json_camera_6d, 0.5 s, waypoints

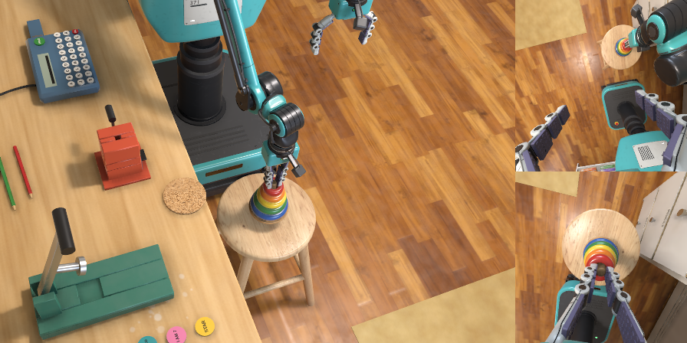R 44 24 1618, -9 56 82, -93 25 -28, 16. L 194 -300 1444, -9 56 82, -93 25 -27, 116. Camera 1964, 9 -56 -82
{"right": {"position": [0.044, 0.024, 1.618], "rotation": [0.359, 0.787, -0.501, -0.929, 0.248, -0.276], "gripper": 0.016}, "left": {"position": [0.194, -0.300, 1.444], "rotation": [0.361, 0.789, -0.497, -0.928, 0.251, -0.274], "gripper": 0.116}}

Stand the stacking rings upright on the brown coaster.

{"right": {"position": [0.058, -0.090, 1.447], "rotation": [0.359, 0.787, -0.502, -0.929, 0.249, -0.275], "gripper": 0.000}, "left": {"position": [0.194, -0.300, 1.444], "rotation": [0.361, 0.788, -0.499, -0.928, 0.252, -0.274], "gripper": 0.116}}
